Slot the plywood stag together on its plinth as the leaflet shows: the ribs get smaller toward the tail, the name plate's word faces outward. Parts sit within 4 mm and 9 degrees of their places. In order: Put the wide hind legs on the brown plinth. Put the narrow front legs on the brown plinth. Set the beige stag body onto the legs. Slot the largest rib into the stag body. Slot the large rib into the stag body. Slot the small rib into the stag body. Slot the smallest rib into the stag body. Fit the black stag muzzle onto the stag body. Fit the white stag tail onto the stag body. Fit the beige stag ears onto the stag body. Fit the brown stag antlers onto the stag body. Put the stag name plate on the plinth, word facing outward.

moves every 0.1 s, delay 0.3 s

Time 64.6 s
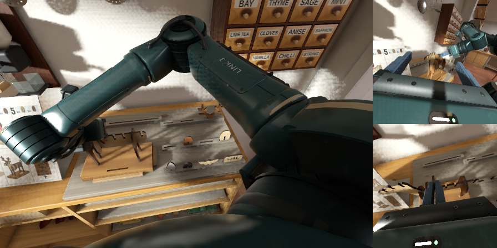C544 R434586336488564576599500516005e499530337 L379569299568490572573500431110e393593208 E460544

hold
hold
hold
R500504499
R500510499
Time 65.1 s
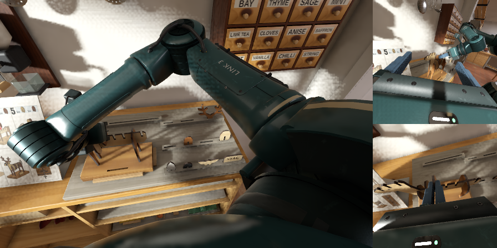C544 R434589336487564576599500517005e498531337 L379569299568490572573500431110e393593208 E460544

R500513500
R500513500
R500512500
R500512500
R500509500
R500506500500500500510
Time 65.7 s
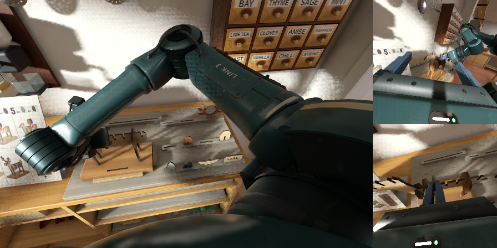C544 R434593336488564576599500517005e498534337 L379569299568490572573500431110e393593208 E460544

R500502500500500500508
hold
hold
hold
hold
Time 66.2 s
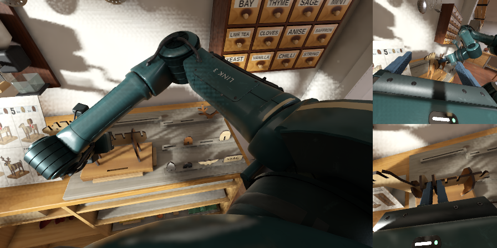C544 R434597336488563576599500516013e497536337 L379569299568490572573500431110e393593208 E460544

R500497499
R501494497
R501488495
R502485495500499500500e501489499
R509486500500493500500e515485507
R518490507500486500507
R529492515499482500500
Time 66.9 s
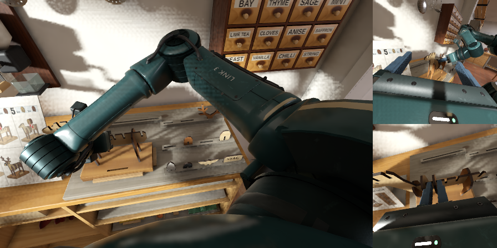C544 R434595334488564576599500516013e497535337 L379569299568490572573500431110e393593208 E460544

R537494520499482500500
R542497522500482500500
R546499522500482499500e582494513
R548500521500481499500e591499504
R548501520500482500500e598508494
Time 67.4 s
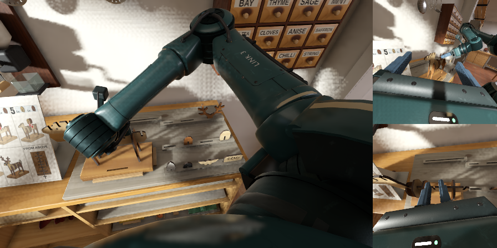C544 R445589339470564571592500539020e517528345 L379568299568489572573500431110e393593208 E460544

R548504519499482500500e602518481
R548505518499482500500e600525466
R547506516500482500500
R545507514500483500500
R542507513500484500500e561540445
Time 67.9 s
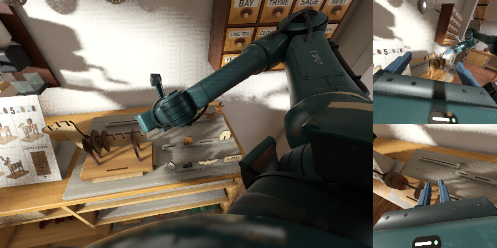C544 R470589350449564557574499567020e565530345 L379568298568489572573500431110e393593208 E460544

R540508512500485501500e545527448
R540509511501485500500e532511455
R539509510501486499500e523500464
R537509510501486500500e517496471
R537511509500486500500e512501476
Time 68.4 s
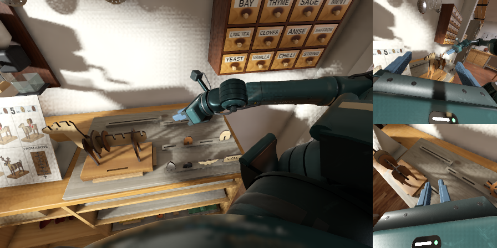C544 R492593357435565540553500585020e602548318 L378568299568489572573500431110e393593208 E460544

R539512508500485500500
R541513506500484500500
R544516506501483500500
R545519505501481500500
R541520503500481500500e498510502
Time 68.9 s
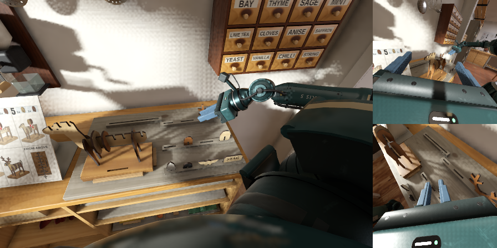C544 R515599362427565521527499596020e611550302 L379569299568489572573500431110e393593208 E460544

R534519501500482500500e496508508
R525518500501484500500
R518516499501487499500
R509514499500493499500
R503511500
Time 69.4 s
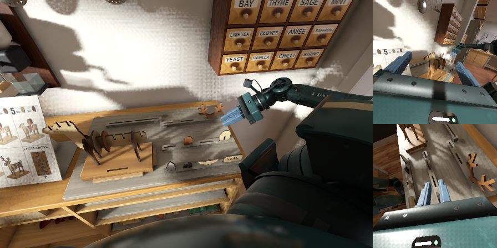C544 R537608364423564497496499600020e611554300 L379569299568490572573500431110e393593208 E460544

R500506500
R500502500
R500501500
hold
hold
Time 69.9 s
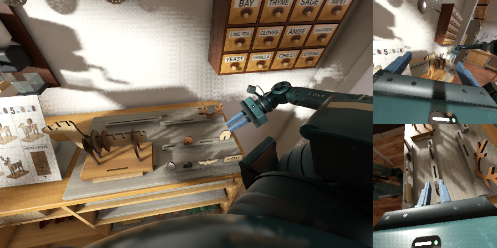C544 R542614364425565488484499599020e610554304 L379568299568490572573500431110e393593208 E460544

R500501500
R500506500
R500512500
R500514501e497495508
R500513501e497493508
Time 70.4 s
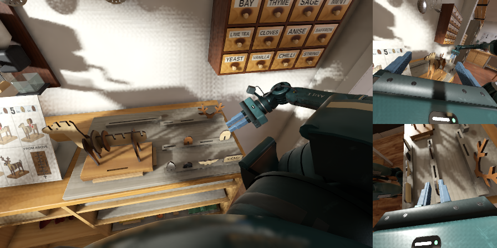C544 R542615364425565488484499599020e610554304 L379568299568489572573500431110e393593208 E460544

R501509500e498495505
R501504500e499496503
R500501499
hold
hold
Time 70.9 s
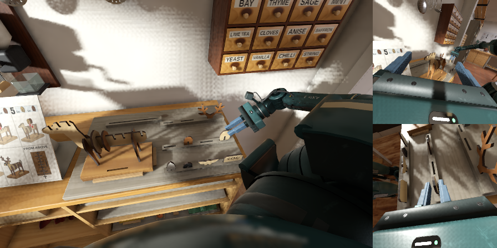C544 R542621364425565489484499599020e608552308 L379568299568490572573500431110e393593208 E460544

R500500500499500500480
hold
R500500500500500500500
R500500500
hold
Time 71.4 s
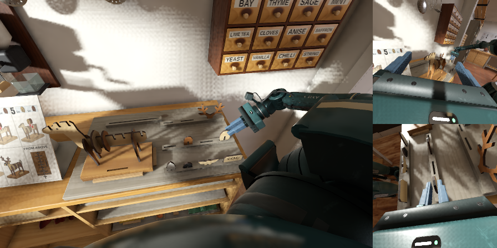C544 R542621364425565488484500599010e608551308 L379568299568490572573500431110e393593208 E460544

hold
R500498500
R500495500
R500490500e501493500
R499487500500501500500e502492498
R492484501500507500500e506497488
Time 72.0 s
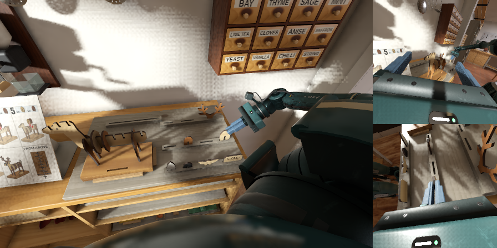C544 R542620364425565488484499599005e608551308 L379568299568490572573500431110e393593208 E460544

R484482502500514500500
R475479502500518501500
R468476500500519501500
R461474498500519500500
R457474497500518500500e500489502
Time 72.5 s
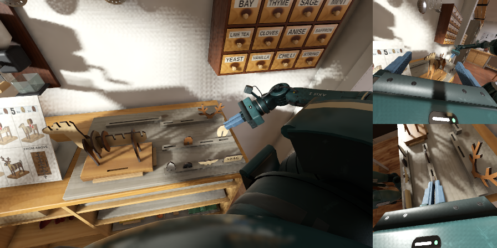C544 R537613364424565498498499600005e610550304 L378569299568490572573500431110e393593208 E460544

R458476496500516500500e497490509
R463479495499515500500e496490512
R467482494499514501500
R467484494500513501500
R468485494500512500500
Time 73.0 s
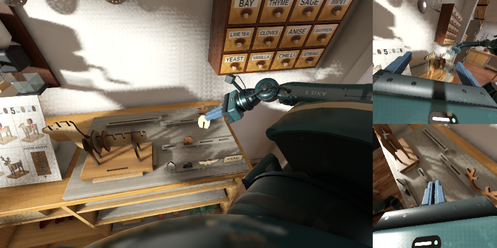C544 R517600363428565523529499596005e611545303 L379569299568489572573500431110e393593208 E460544

R468485494499513500500
R465484493499515500500
R461483491500516500500
R457482490501517500500
R455483489500519500500
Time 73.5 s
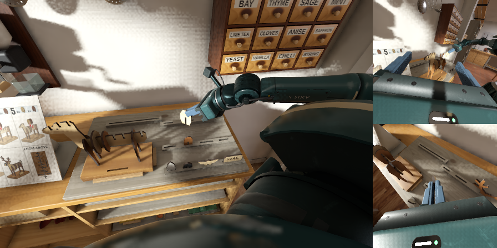C544 R499592360434565538550500587005e606543313 L379569299568490572573500431110e393593208 E460544

R454484487500519501500e426495555
R453485484500519500500e414491548 Le501502502
R454486483501519500500e406490537
R454489481500519500500e404491524
R454491479500519500500
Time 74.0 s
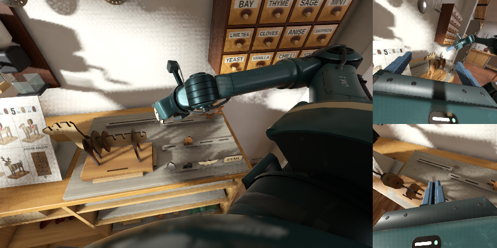C544 R475583354449564557575500567005e580544339 L379569299568490572573500431110e393594208 E460544

R456493478500519500500e409490499
R461496479500518500500e419483488
R467499481501518500500e431478482
R475504484500515500500e446482480
R482508487500512500500e461489483
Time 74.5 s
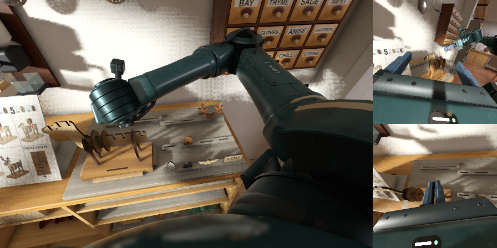C544 R454577344469564570592500540005e532538349 L379568299568490572573500431110e393594208 E460544

R491510493500507500500e478493489
R497509498e491494494
R500506500e499493498
R500503500e499494498
Re500494499
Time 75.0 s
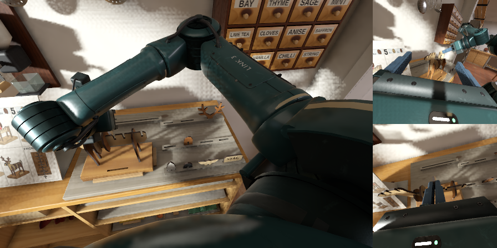C544 R441580337488564576599499516005e506531341 L379569299568489572573500431110e393594208 E460544

hold
hold
R500503500499501500500
R500505500e498497498
R500507500e497494497
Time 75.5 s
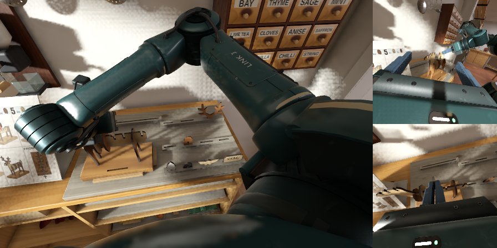C544 R441581337488564576599500517005e505527340 L379568299568489572573500431110e393594208 E460544

R500507500e497495497
R500508500e498499499
R500509500
R500510500
R500509500
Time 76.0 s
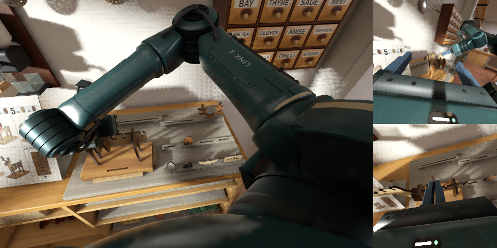C544 R441584337488564576599500516005e504526339 L379568299568490572573500431110e393594208 E460544

R500507500
R500506500
hold
hold
hold
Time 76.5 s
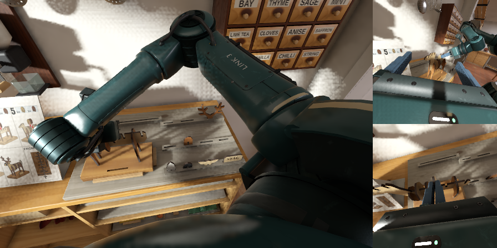C544 R441589337488564576599500516005e503528339 L379569299568490572573500431110e393594208 E460544

R500506500
R500513500
R500517500
R500516499
R500511499
R500506500500500500510
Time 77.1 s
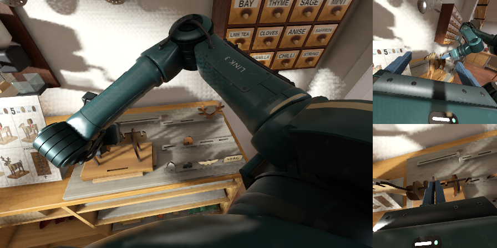C544 R441592337488564576599500516005e503530339 L379569299568490572573500431110e393594208 E460544

R500503500500500500508
hold
hold
hold
hold
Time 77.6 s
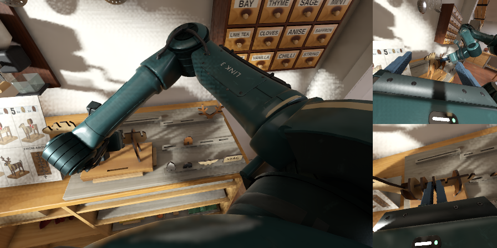C544 R441597337488564576599500516013e501533339 L379569299568489572573500431110e393594208 E460544

R500497499
R500495498
R501491496
R502489495500499500500
R504489498500492500500
R507491501500486500507
R512493504500482500500
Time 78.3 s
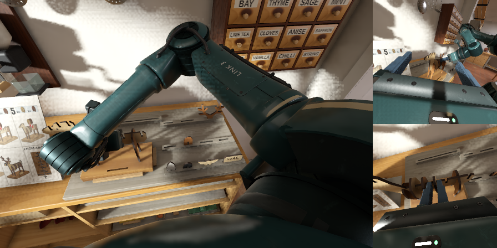C544 R441595336488564576599500516013e502532339 L379569299568490572573500431110e393594208 E460544

R517495507500481500500e540487513
R523496509500481500500
R527497511499482500500
R530499512499482500500
R531502513500482500500
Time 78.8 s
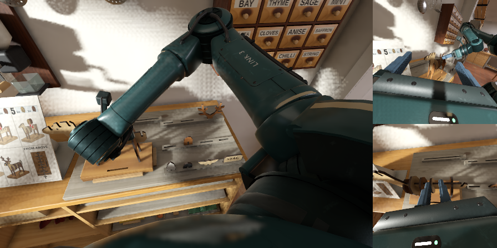C544 R446591337470564571592500539020e515527344 L379569299568489572573500431110e393594208 E460544

R532504513500482500500
R532505513500482500500e581520491
R532507512500481500500e584528482
R532509512500481500500e579533472
R531510513500482500500e570530466
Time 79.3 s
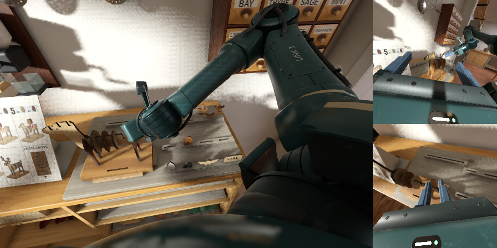C544 R462591343449564557574499567020e550527348 L379569299568489572573500431110e393594208 E460544

R531511513500482500500e559525462
R530512512500482500500
R527513511500483500500
R524512510501484501500
R522513509501485500500
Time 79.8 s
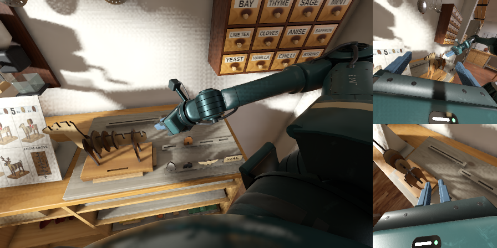C544 R477595349435565539551499586020e588542333 L378569299568489572573500431110e393594208 E460544

R522514508500486500500
R520514507500485500500
R519514507501484500500
R517515505501483500500
R516515504500482500500
